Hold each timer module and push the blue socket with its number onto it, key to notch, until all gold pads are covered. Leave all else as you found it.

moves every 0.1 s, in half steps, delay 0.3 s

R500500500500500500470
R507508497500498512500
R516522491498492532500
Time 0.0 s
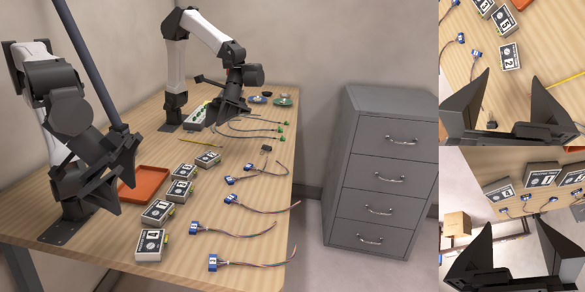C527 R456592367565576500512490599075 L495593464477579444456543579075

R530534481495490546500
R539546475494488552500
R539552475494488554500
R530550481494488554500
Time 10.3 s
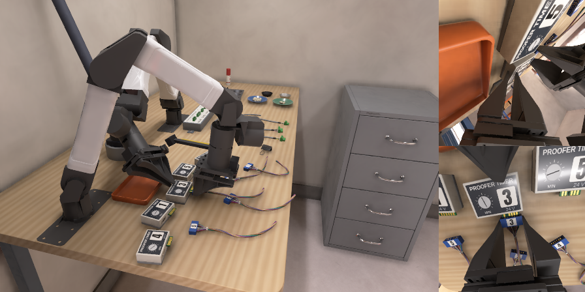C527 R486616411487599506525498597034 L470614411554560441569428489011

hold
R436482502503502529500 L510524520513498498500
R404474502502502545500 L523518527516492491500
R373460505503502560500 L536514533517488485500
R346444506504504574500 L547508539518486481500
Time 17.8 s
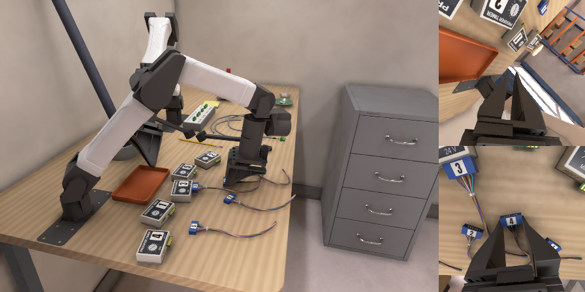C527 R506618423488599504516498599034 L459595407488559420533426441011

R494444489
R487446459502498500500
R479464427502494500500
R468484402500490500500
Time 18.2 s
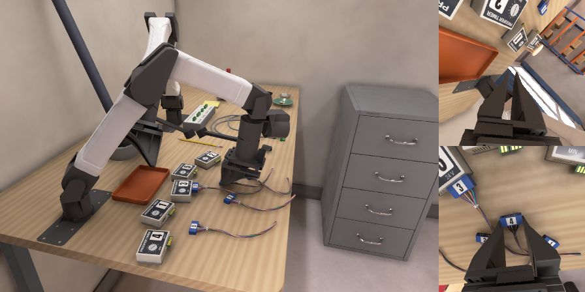C527 R505615421489599506534498594034 L459595407488559420533426441011

R462496397500490500500
R461500393500490498500
R465500392500490498500 L499498494
R467500392500490498500 L497506473
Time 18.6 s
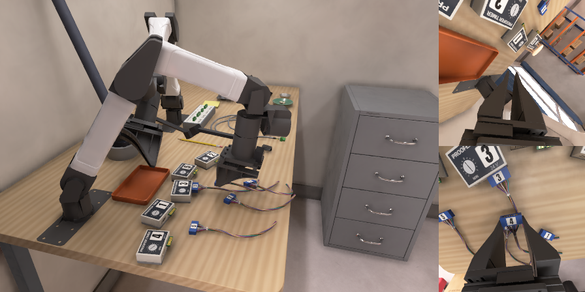C527 R500609405489599506530498595034 L459595407488559420533426441011

R467504394500490500500 L496514446500500500500
R467506394498488498500 L499522418
R465508392498488498500 L502524401
R463508393498490498500 L502526394
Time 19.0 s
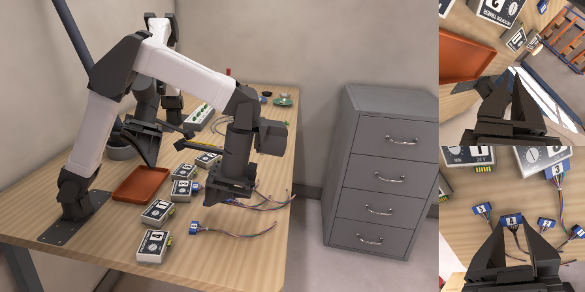C527 R495610388489599505525497597034 L459596404488559420533426441011

R462510401500490500500 L503530397
R464520432498490500500 L506532405
R468530465498490498500 L505534418502502498500
R473528491498492498500 L504532438
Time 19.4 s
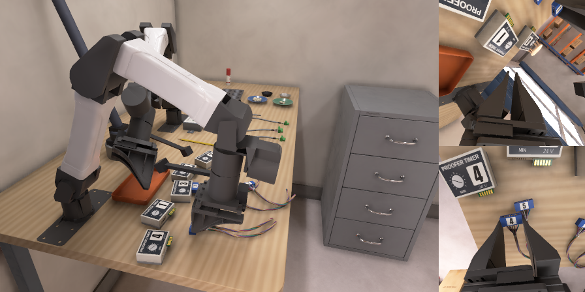C527 R487612366489599504518498598034 L459600383488558419533426442011

R478520498 L504530458500502500500
L502520478
hold
hold
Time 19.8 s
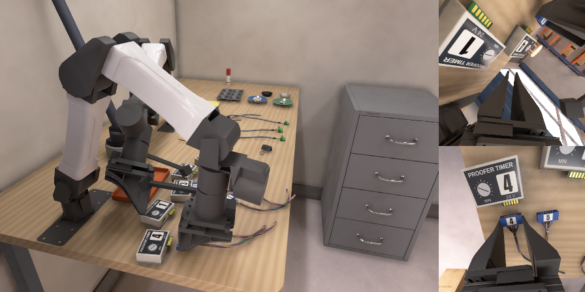C527 R482616362490599503514498599034 L460605371488558419533426442011

hold
R497500504498498500500 L497510485
R494502509498498502500 L493518472
R495502507 L494524466
R499502504 L498524469
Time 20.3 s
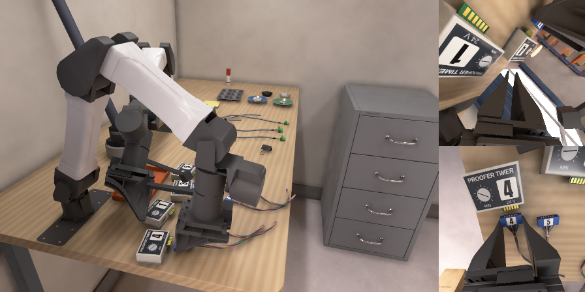C527 R481617362490599503513498599034 L460606369488558419533425442011

L502526478
L504524489500502500500
L505522497
L504516501502502500500
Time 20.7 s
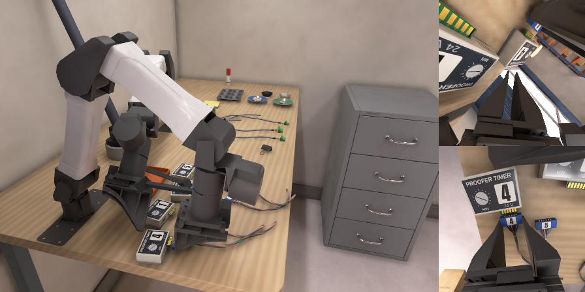C527 R480617364489599503513498599034 L459609364488557419532425442011

L500526512508500501500
L498540524516500503500
L498554534522498502500
L496566542528498503500
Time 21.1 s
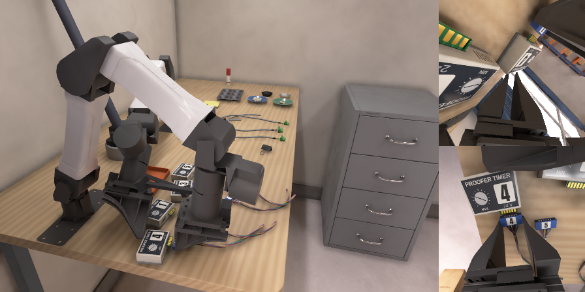C527 R480617364489599503512498599034 L460611362487557419532425442011

L498566542530498504500
hold
L498564542
hold
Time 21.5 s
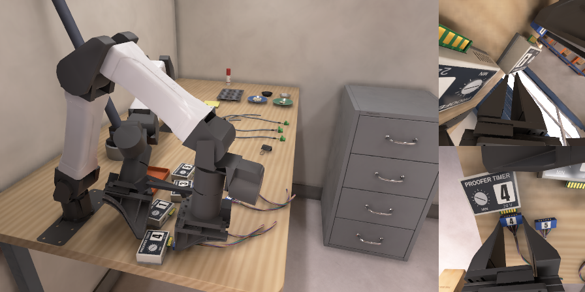C527 R480617364489599503512498599034 L460612363488557419532425442012

hold
R497498495498502500500
R493498493496504499500
hold
R492498499498500502500
R477496504500500508500 L506564542528496501500
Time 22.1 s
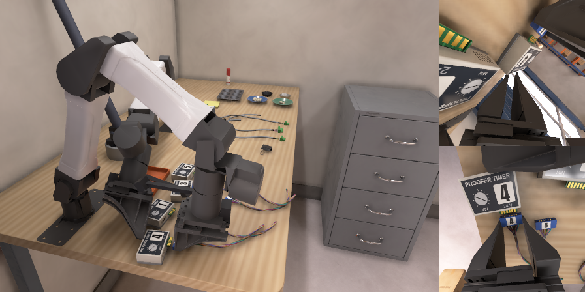C527 R480617364489599503513499599034 L460612363488557419532425442012

R462492507503500515500 L511564539527492499500
R462494507503498515500 L511564539
hold
L511564541526494501500
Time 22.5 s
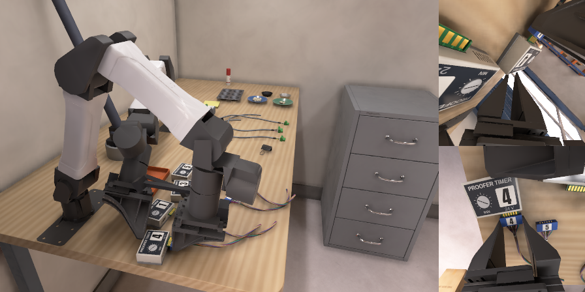C527 R479617363488599502514500599034 L460612363488558419532425442011

hold
hold
R439484523509498528500 L539568544528484491500
R408474536514498543500 L564570547530474483500
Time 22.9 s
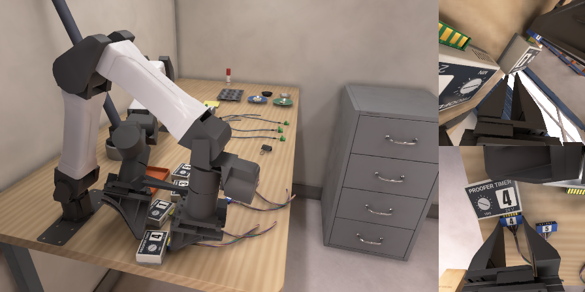C527 R478617363488599502513500599034 L460612362489557419532425443011

R380460542518498556500 L590570554531464477500
R355442548522498567500 L611570560531458473500
R333422556528498581500 L632568568533452467500
R317406565532500591500 L647566573534446462500
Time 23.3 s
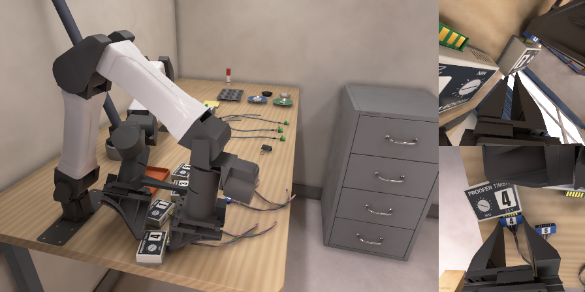C527 R476617364485599502512500599034 L461613362492557418531424443011

R315402565531502593500 L649564575534446462500
R321406564530506591500 L641564573533448464500
R341422555524506580500 L620562567532456469500
R365438548520506565500 L596562561531464477500
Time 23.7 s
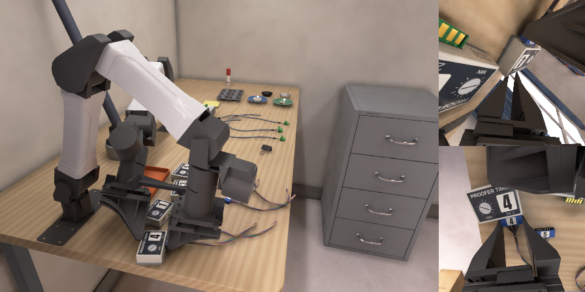C527 R474617365483599503509499600034 L463613362494557418531423444012

R391454538517506552500 L575562555530472483500
R417468529513506539500 L554562551529480489500
R443480520509506526500 L532564545529488495500
R471492511506506513500 L513562541528494501500
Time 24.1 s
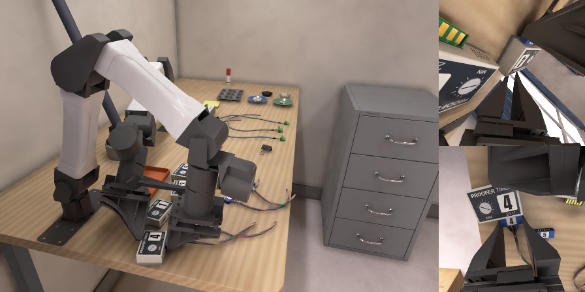C527 R474617365485599502508499600034 L462613362494557418532423444011

R497500504502506500500 L497556536526500505500
R523504498498504489500 L488550532521502506500
R527506497496504487500 L488550532521502506500
R525506499
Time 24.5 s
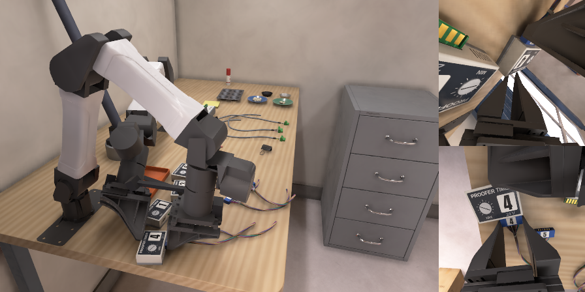C527 R476617364487599502508499600034 L460612362491557418532424444012

hold
hold
R474494509504500513500 L529562540527488495500
R427480521508498534500 L562572548531476488500
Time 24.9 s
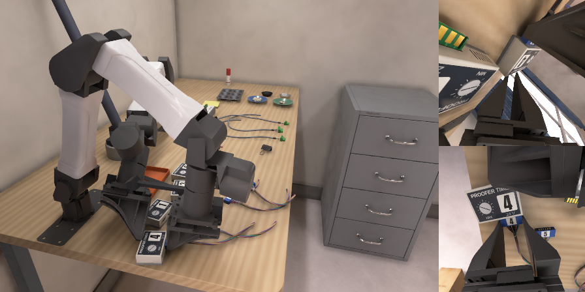C527 R476617364488599502508499600034 L460612362490556418531423444012

R393466529512498553500 L591576556535466478500
R363450537516498568500 L620576567536456472500
R330428547522498586500 L646576580539448465500
R305406553526498599500 L666574590541440457500
R302400554526498601500 L666572592541440457500
R309402553524500598500 L658570589
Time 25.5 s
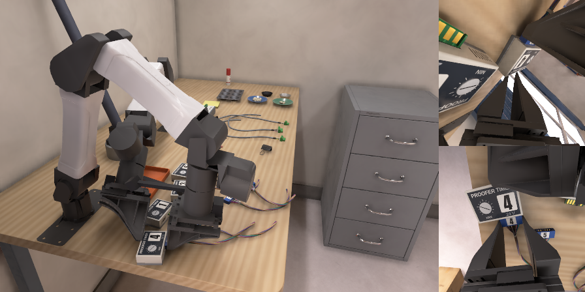C527 R474617364485599501506500600034 L462613362494557418532423444012

R332418548521502585500 L635570581537450464500
R360436543519502571500 L609568569536458472500
R387452536516504556500 L586568563533466478500
R417466531512504543500 L563568555531476486500
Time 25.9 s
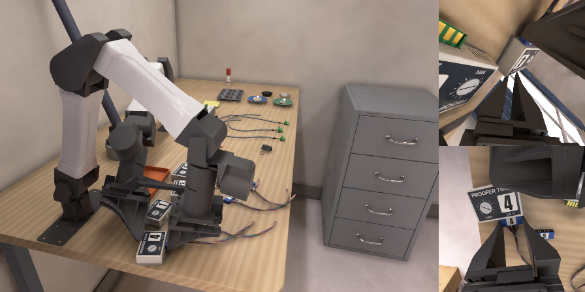C527 R474617364485599501504500600034 L463613362494557418532424444012

R445478522509504528500 L540568546530484491500
R473490515506504513500 L519566540527492497500
R500500508504504499500 L502558533524498502500
R524508501500504488500 L491550527519504506500
R528510501501504486500 L489550526
R524510501
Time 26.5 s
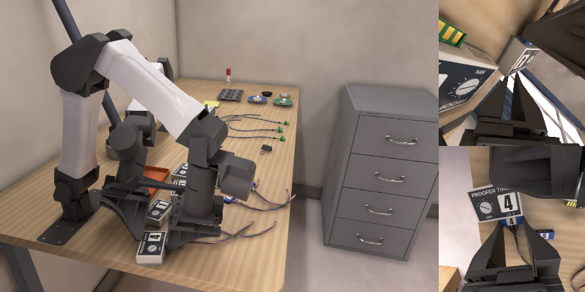C527 R476617364486599501504500600034 L461613361492557418532424444012

hold
hold
R524508502500504488511 L500524512512500502507
R522504502500504490500 L501500504504498501500
R512484502501504496500 L503484519502494502500
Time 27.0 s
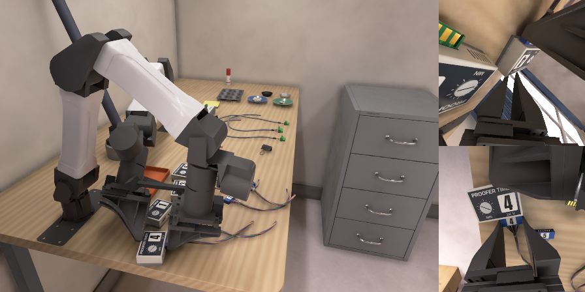C527 R476617364488599500504500600034 L459612361491556418532424444012

R498462510501502504500 L506474544502488502500
R516460532503504507500 L508468575501482504500
R541474554503508507500 L510470596499478506500
R551490563503510507500 L511486614499476508500
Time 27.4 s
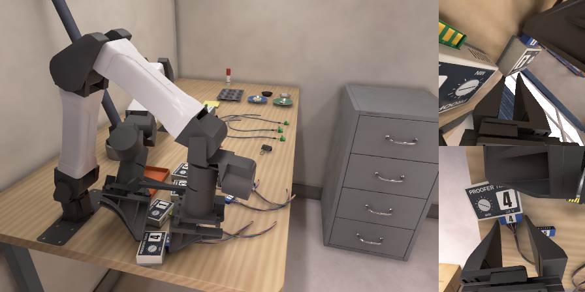C527 R478615364489599500505500600045 L460611363492557418533424444019

R544500559502512509500 L513496623499476506493
R532508547504510509500 L515498627501476506500
R520512532503510507500 L517494627501476506500
R509510516 L519496624501476506500
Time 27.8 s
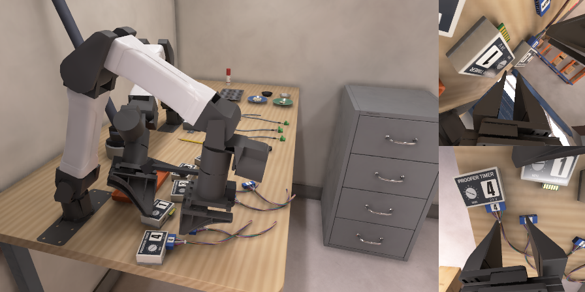C527 R483611372486599502508500600045 L461607378500557418542426448019

R503504507502504502500 L521502624499474506500
L521504624499474506500
R499502504 L521504626499474508500
L517500615500476508500
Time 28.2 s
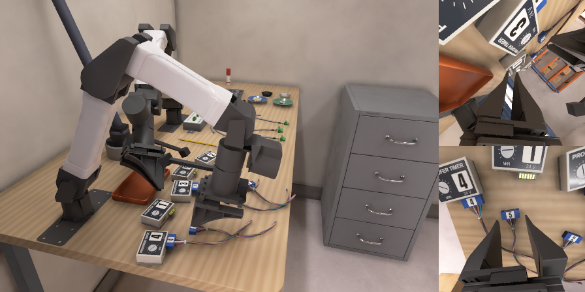C527 R488613378482598504514499599045 L465607405511559420553428454012

L513500602501476506500
L510506575501474506500
L509516551501476506500
L505514525501484504500
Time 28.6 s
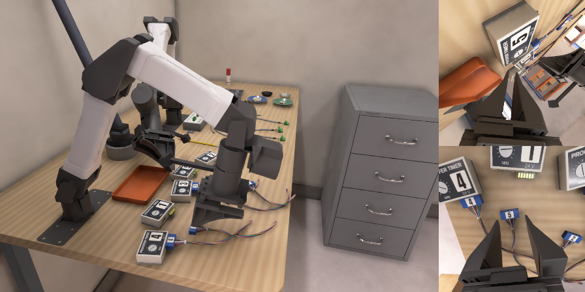C527 R488613378482598504514498599045 L468608427520560422563431464012

L504508513
hold
hold
R498512498500502500500
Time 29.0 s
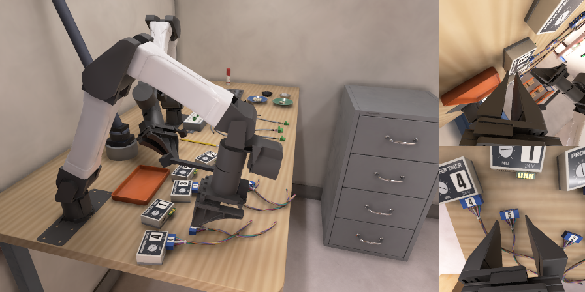C527 R488613378482598504514498599045 L469610435528561426569433471012

R498524491500504500500
R498530491
R499530496502506500500
R498524498
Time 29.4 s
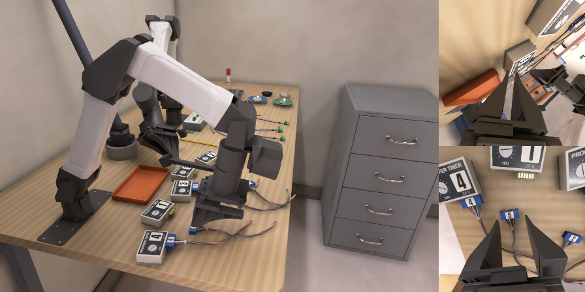C527 R488613378482598504514499599045 L469610435528561426569434471012

R498518498
hold
R500506502500500498500
R502504502500500498496
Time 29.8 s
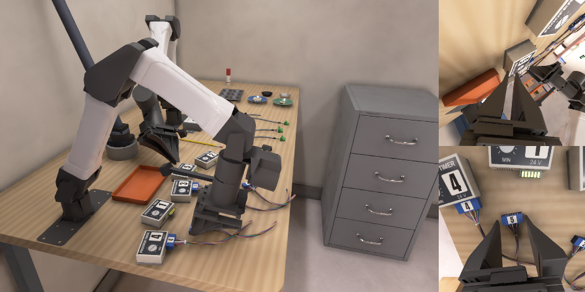C527 R487619377482598505517498599045 L469610435528561426569434471012

hold
hold
hold
R502504502502500500460
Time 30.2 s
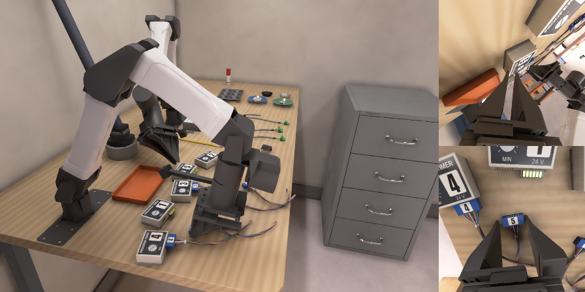C527 R487619376482598505517498599041 L469610435528561426569434471012

hold
hold
hold
hold
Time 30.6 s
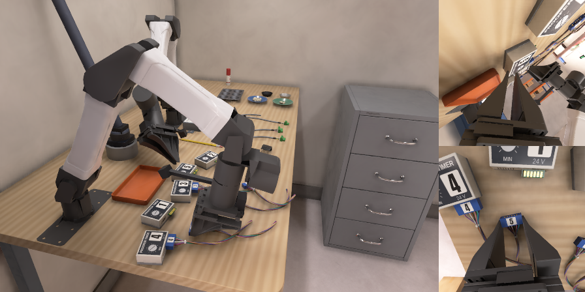C527 R487619376482598505517498599035 L469610435528561426569434471012

hold
R497498518500496500500 L506508499
R491494537500488500500 L509516496498500500500
R485492556500478500500 L507518493498500500500
R486490564500470498500 L507516495
R487468548 L502518502504500501500
R491444529500496500500 L495524513509502504500
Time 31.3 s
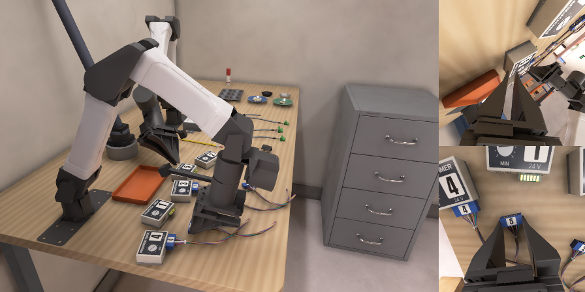C527 R486619379481598504513499599034 L470611435528561426569433472012

R500434531500510500500 L492532523515502505500
R511440549500516500500 L490538531521502506500
R517462570502518500500 L492538531
R522482590502520502500
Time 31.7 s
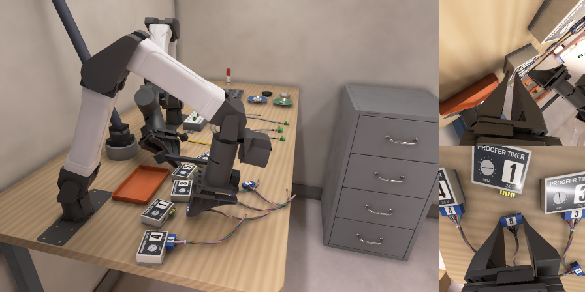C527 R484614388481598502501499600034 L471613434528560425569433473012

R523496602502520502500
R526502609500520502500
R524502610500518502500
R522506608500520502500
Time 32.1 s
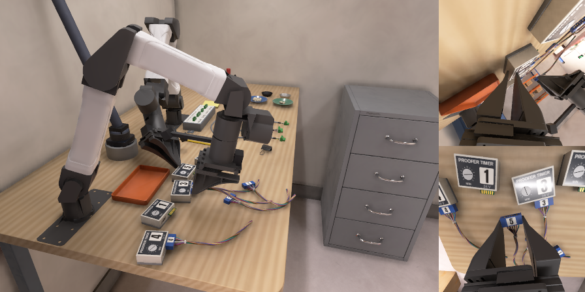C527 R488606402482598504514498599034 L470613434528560425569433472012

R513520594502520502500
R504536578501520504500
R492544553502518502500
R482544533502518500500
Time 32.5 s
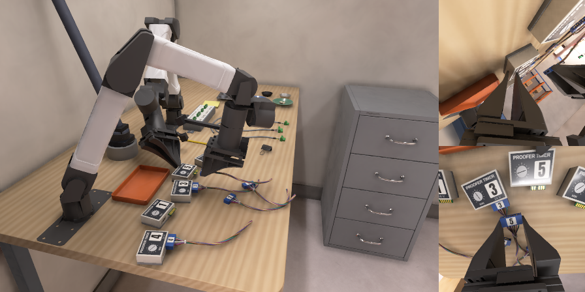C527 R492606419482598506524498597034 L470613434528560425569433472012

R479534516502514500500
R482520511
hold
R495502503
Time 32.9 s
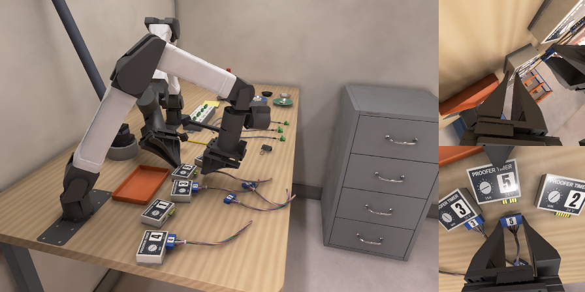C527 R491614430482598509535498594034 L470613434528560425569433472012

hold
hold
hold
R497494506
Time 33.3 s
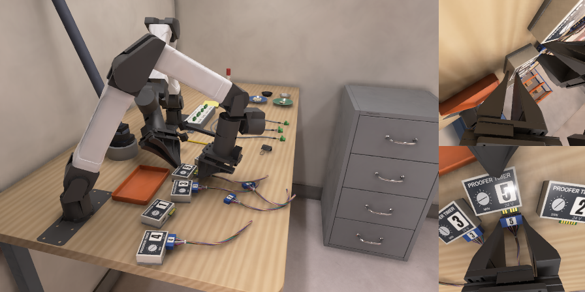C527 R489616431482598509538498593034 L470613434528560425569433472012

R495492505500502502500
R495494505
R493496505502502502500
R481496505503500507500 L496534530518500501500
R468492506504500513500 L499534528518498499500
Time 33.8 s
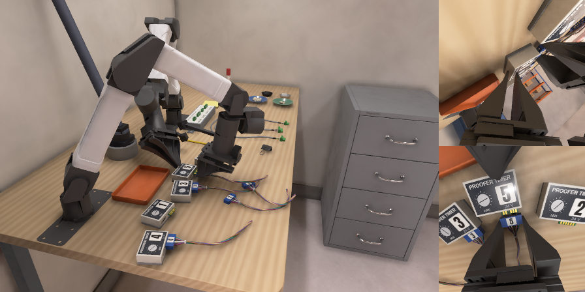C527 R488616432482598509538499592034 L470613434528560425569433472012

R469490504 L501534529
R471490505502502513500
hold
hold
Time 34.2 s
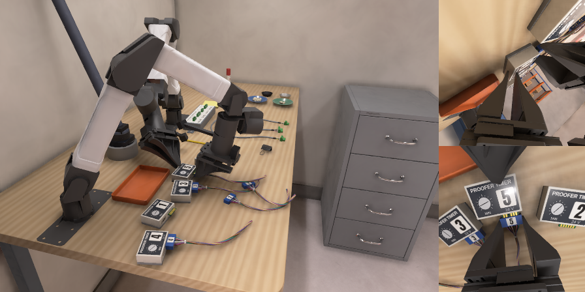C527 R487616432480598510538498593034 L471613434530560426568432473012

R446480504501502527500 L516528534517492495500
R418470503503502539500 L535522539519486485500
R393456504503504551500 L549518544518480479500
R371440506504506564500 L562512548519476473500
R350426508504508576500 L574506553520472469500
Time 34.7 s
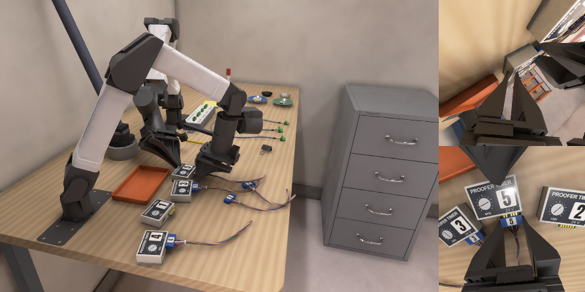C527 R486616432480598510538499593034 L472613434532559426568431474012

R338414508506508585500 L581500556521468463500
R336412508506508587500 L581500556521468463500
R344414509506508585500 L577500555
R364426507506506574500 L566504551520474471500
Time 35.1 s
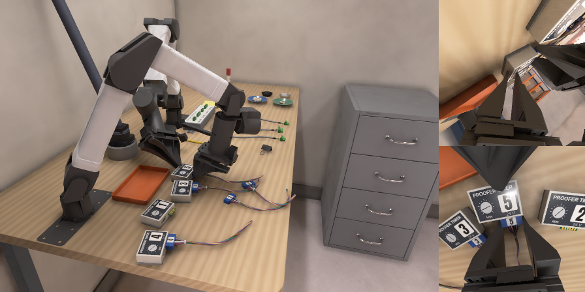C527 R484616432478597509539500592034 L473613434534559427567430475013

R385440505505504562500 L552510547519480477500
R407452505505504550500 L541516542519486483500
R426464502503502537500 L527520538518490489500
R449476503501500525500 L514526535519496495500
R471488501502500513500 L502530531518500499500
R496496499500500502500 L495530528518502503500
R518500499500498492500 L489530524515504507500
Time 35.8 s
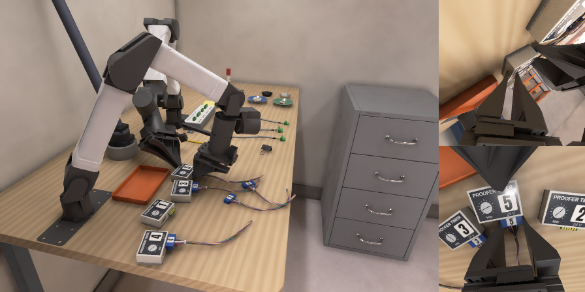C527 R485616432479597510539499592034 L472613434533559426567431475013

R519500506500486492500 L490528521513504507500
R512500512501476496500 L490524519
R508500512500478498500 L491524517513504505500
hold
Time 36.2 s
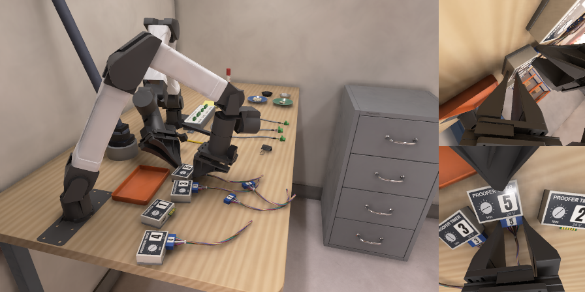C527 R486616432482598509538499592034 L471613434532559426568431474012

R506502503
hold
R504502501500500498511 L493522515511504506508
L494510509506502503500
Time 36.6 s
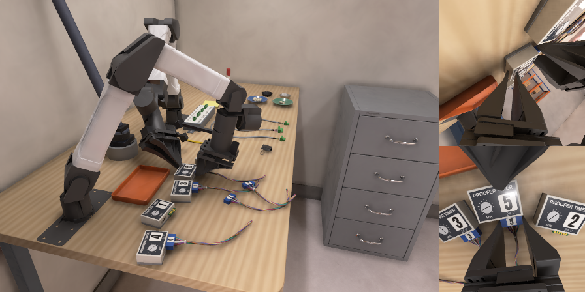C527 R487616434481598507528499596034 L471613434532559426567431474012

R506498501 L496490499500500498500
R507478497500510498500 L496472497498506498500
R514460492500520500500 L489460492499518496500
R540462483500534502500 L476458465499532496500
